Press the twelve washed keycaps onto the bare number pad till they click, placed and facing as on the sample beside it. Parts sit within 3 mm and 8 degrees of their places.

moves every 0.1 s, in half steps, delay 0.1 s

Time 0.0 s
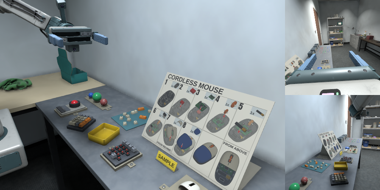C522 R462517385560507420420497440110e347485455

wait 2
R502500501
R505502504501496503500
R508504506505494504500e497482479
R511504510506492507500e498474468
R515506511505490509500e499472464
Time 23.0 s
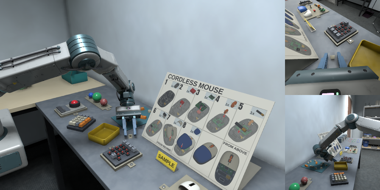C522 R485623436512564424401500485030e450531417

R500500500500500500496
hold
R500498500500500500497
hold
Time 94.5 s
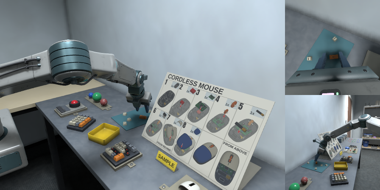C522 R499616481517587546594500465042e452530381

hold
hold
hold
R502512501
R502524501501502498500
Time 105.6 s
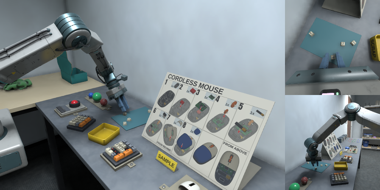C522 R477617487543588480457500410023e440515428

R498524499
R500514500
R500506500
hold
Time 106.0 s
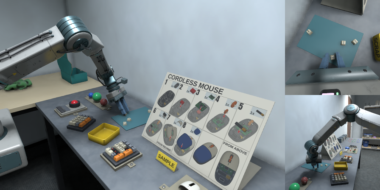C522 R477621487543588480457500410023e441517429

hold
R500500500500500500497
hold
hold
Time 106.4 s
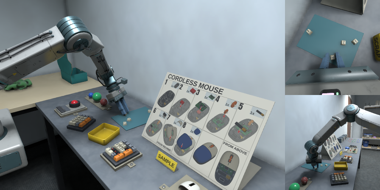C522 R477621487543588480457500410020e441517429

R500498500500500500497
hold
R501500498500500500497
hold
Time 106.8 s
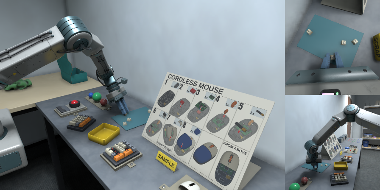C522 R477621487543588480457500410014e441517429

R500500500500500500497
R500500500
hold
R500498500500500500496
R500484500500500500509
R500470500
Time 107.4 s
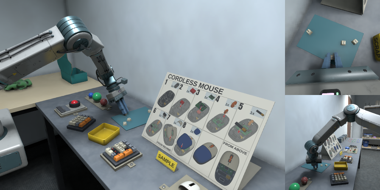C522 R477621487543588480457500410013e441517429

R500470500
R500482500
R500492500
hold
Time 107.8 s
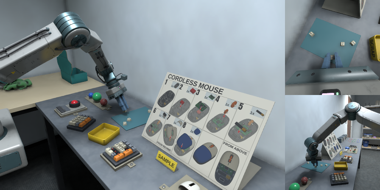C522 R477616487543588480457500410013e440514427

hold
hold
R501480498500498500500
R502456496500496500500
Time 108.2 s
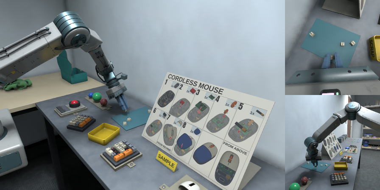C522 R477616487543588480457500410013e439514427

R501428489500490500500e488456465
R502414481500480500500e483444448
R506408465500464500500e476430424
R507410452500452500500e469424408
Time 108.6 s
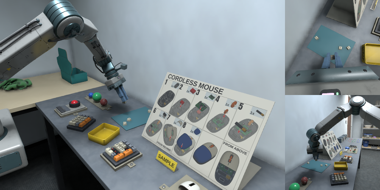C522 R477600484546588485468500405013e437505421

R508422446499446502500e467430398
R509436444499442502500e468442396
R509452444500442500500e469456397
R507462444500442500500e469468397
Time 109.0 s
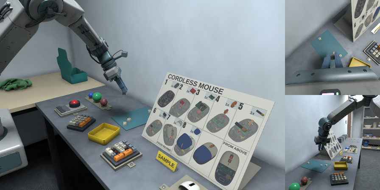C522 R479585473548588503507500400013e430491400

R505470443500440500500e474482397
R507476444500440500500e480496393
R507480444502440501500e491516389
R505486443499440502500e500536385
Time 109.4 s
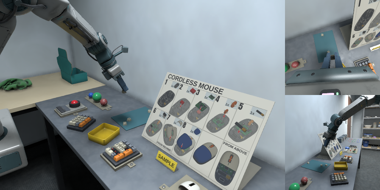C522 R480579461543588522548499412013e424486379

R505490443500440500500e508556382
R505496443500440500500
R505500443500440500500
R503504442500440500500
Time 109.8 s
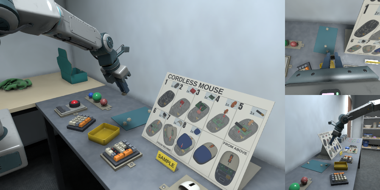C522 R481577449529588538580500440013e425497355

R503506442500438500500
R502512439499438502500
R504518440499440502500
R503522442500440500500
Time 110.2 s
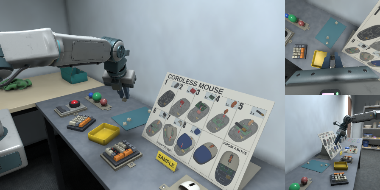C522 R481579436510588546598500479013e427517337

R502526439500440500500
R502534439498440499500
R502542439498440499500
R502554439500440500500
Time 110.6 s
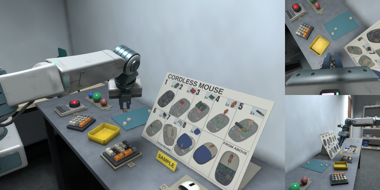C522 R482586422487588546596500527013e430536330

R503572442500442500500
R503586446500446500500
R502588459498460499500e512562503
R500582471498476499500
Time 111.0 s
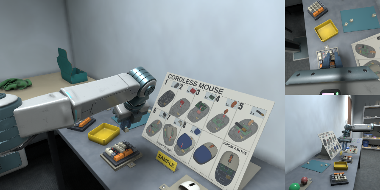C522 R482600411472588539581500558013e432546330

R500562487498488499500
R500542496
R500520500
R500510500
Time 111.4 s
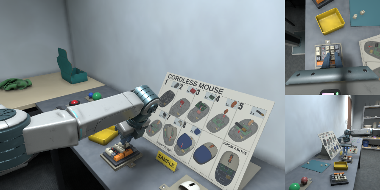C522 R482612409469588536577501564013e433554331

hold
R500500500
R500498500500498500500
hold
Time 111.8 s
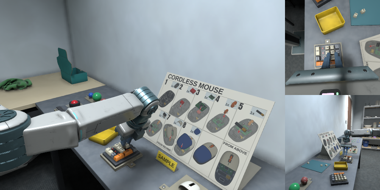C522 R482613409469588536577501564013e433555331

hold
R500508500
R500516500
R499516502
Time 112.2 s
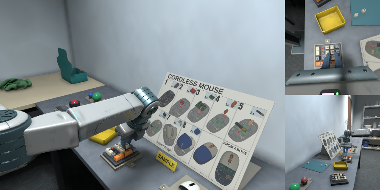C522 R482614409469588535576501565013e434556331

R499508502
hold
R500502500500500500510
R500500500500500500505
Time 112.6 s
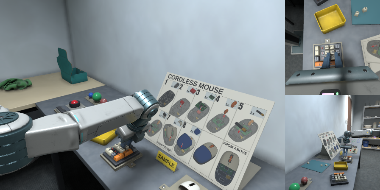C522 R482616409469588535576501565013e434556331

R500500500
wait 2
R500496500
R500492500
R500492500
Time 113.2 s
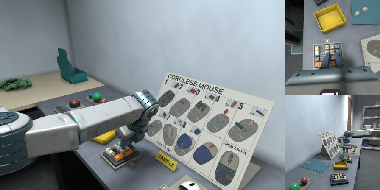C522 R482615409469588535576501565018e434556331

hold
hold
hold
R500500500500500500482
hold
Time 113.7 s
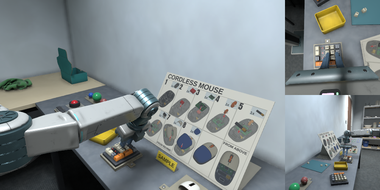C522 R482614409469588535576501565018e434556331

R499504502
R499508502
R500512500503500499500
R500516500
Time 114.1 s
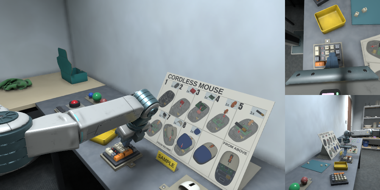C522 R482615409469588535576501565000e434556331

R500522500
R500526500
R500526500497500501500
hold
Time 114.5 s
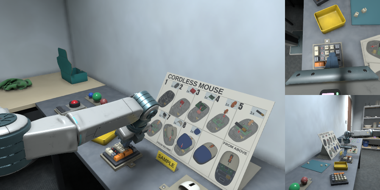C522 R482616409470588537576499565000e433557330

hold
R500506500
R500484504497502501500
R498458528498508499500
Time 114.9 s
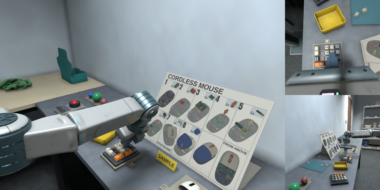C522 R482616409469588537576500565000e433557331

R492442558499516497523
R488454594498526499500e520470527
R488470618500534500500e527478537
R487486629500536500500e534482549
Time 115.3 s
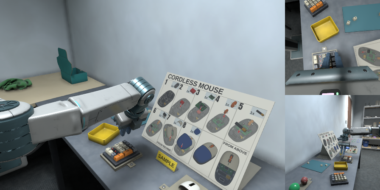C522 R481607420474588539583500556023e436551334

R485498630498536499500
R485514630498536499500
R487526625501534498500
R489538603501530498500
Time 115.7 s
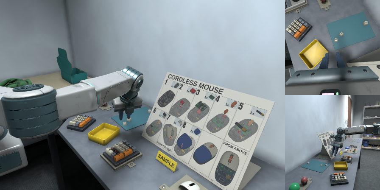C522 R478607451486589544595500530023e445545350

R493544576500522500500
R496542545500514500500
R500534522
R499520506
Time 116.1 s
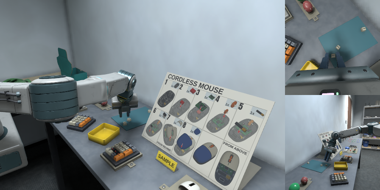C522 R477614464492589545599500517023e449545358

R500510500e501514498
hold
hold
hold
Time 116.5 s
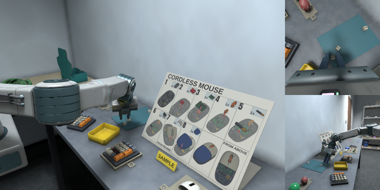C522 R477617465492589545599500516023e450548358

R500512500500502500500
R500524500
R500524500
R500516500
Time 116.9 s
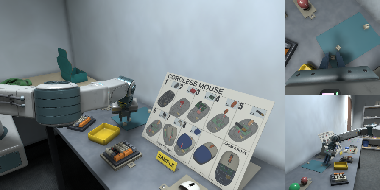C522 R477620465493589545599500515023e450549358

hold
hold
R500500500500500500497
R500500500500500500496
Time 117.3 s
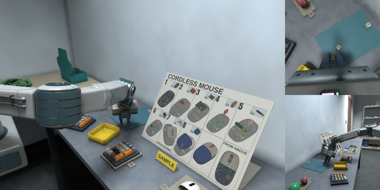C522 R477622465493589545599500515022e450550358

hold
R500500500500500500497
hold
R500500500500500500497
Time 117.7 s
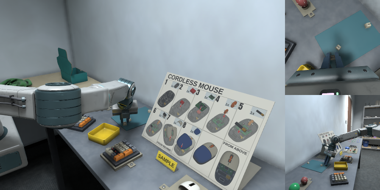C522 R477622465493589545599500515016e450550358

hold
hold
R500496500
R500484500
R500470500
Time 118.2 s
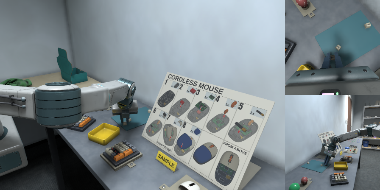C522 R477621465493589545599500515014e450550358

R500470500
R500482500
R500494500
R500498500
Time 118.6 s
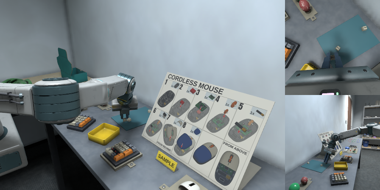C522 R477616465493589545599500515014e449547358

hold
hold
R501486494500508500500
R501470485500518500500
R501466474501530498500
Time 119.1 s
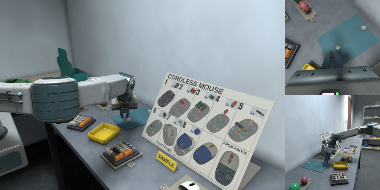C522 R477614464495589546599500512014e449546358

R502472468500540500500
R504478460500550500500e471446464
R504480453500556500500
R503484448500558500500
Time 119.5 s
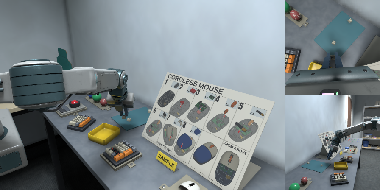C522 R478609457509589545598500481014e444535351

R503486448500560500500
R504490449500560500500e468442487
R504490449500560500500e474456490
R503494446500562500500e477464493
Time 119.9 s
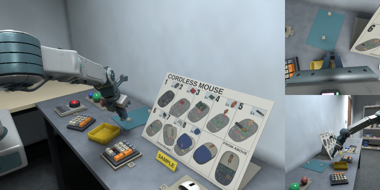C522 R478606445529589536578499438014e436519346

R503496448500562500500e480468495
R503496448500560500500e484476497
R503496446500560500500e488482497
R502498445500560500500
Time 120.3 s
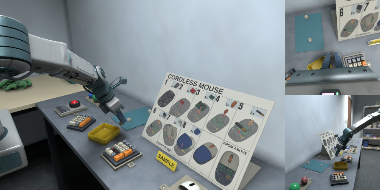C522 R479605435541588523549500413014e433515346

R501500447502560501500
R501502447499560502500
R502504445499560502500e501494507
R499504446500560500500e503498508
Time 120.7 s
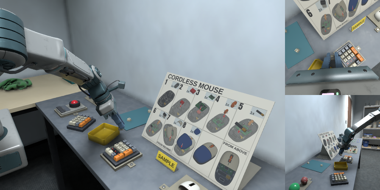C522 R479605424546588504508500400014e431512346

R499504446500562500500e504500506
R499506446500560500500e505500509
R499510446500560500500e506502510
R497512445500560500500e507504508
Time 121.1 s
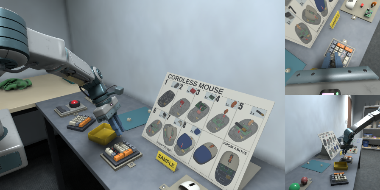C522 R479606411543589482460501408014e432511347

R497514450500558500500e510508507
R496516456499550502500e509512504
R497518463499542502500e510514502
R499520473500530500500
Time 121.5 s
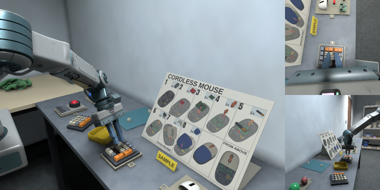C522 R478609403534589469432501427014e433513348

R499520484498518499500
R499514493498508499500
R498506499500502500500
R500502500
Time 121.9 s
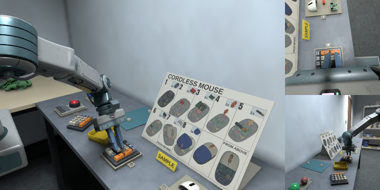C522 R478612400531588465424501435014e435515349

hold
hold
hold
R498508499
R501514498
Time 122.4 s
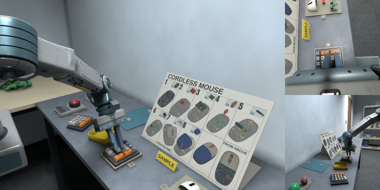C522 R478613400531589465424501435014e435515349

R501514498
R500508500
R500504500
R500502500500500500505
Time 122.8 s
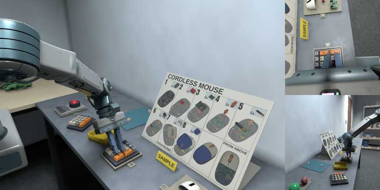C522 R478615399530589465424501435014e436517349

hold
hold
hold
R500498500
R500494500
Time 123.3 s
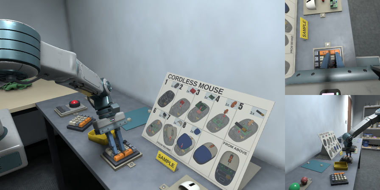C522 R478615399530589465424501435019e436517349

R500492500
R500494500
hold
hold
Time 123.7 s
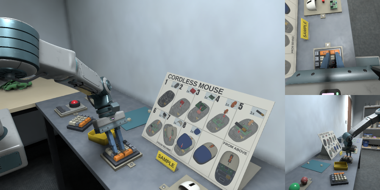C522 R478614399530589465424501435019e435516349

R500500500500500500481
hold
R500504500
R499508502
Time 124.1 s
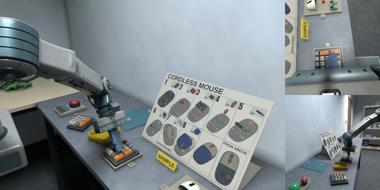C522 R478614399530589465424501435000e435516349

R499512502
R500514500
R500520500
R500526500e510522498
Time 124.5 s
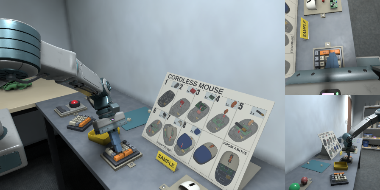C522 R478615400531588465424501435000e436517349

R500526500
hold
hold
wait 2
R500504500
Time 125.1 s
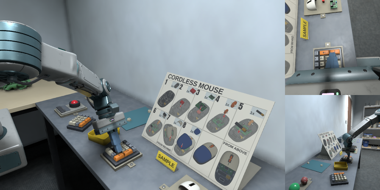C522 R478616399532588464424501435000e437518349

R503484504
R512462530501490503500
R521450563500478500523e507482532
R531460597498468499500e524496551
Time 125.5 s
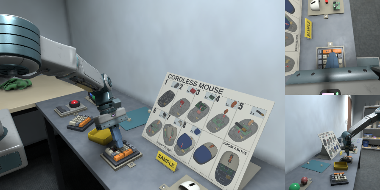C522 R479611403532589466427500432000e436515350

R538474616499460497500e533506565
R540482625499456497500e536512573
R541488628499456497500e535518574
R544494627499456497500e534522574
